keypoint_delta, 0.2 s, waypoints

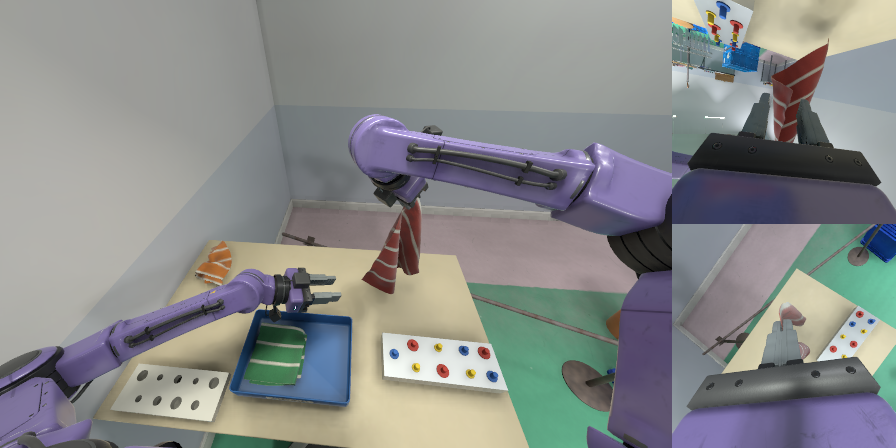R 159 308 393, 47 79 39, 64 0 -77, 2. L -9 526 303, 89 39 25, -27 1 96, 39. Base. Head 3 44. Camera 1536, 0 70 72, 100 0 0

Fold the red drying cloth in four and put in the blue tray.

R506500496484500512482500522 L501500502502498499501499499 B500500499 E503501
